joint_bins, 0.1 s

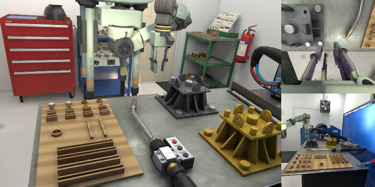R joints -94 111 58 133 53 97 -47, 496 90 178, 1 1 -100, -1 -100 -1, 33. Torso joints 592. Base. Camera 1265 -314 432, -84 36 -40, 36 93 8

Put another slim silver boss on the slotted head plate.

141 130 128 132 127 124 112 70 128 128 128 128
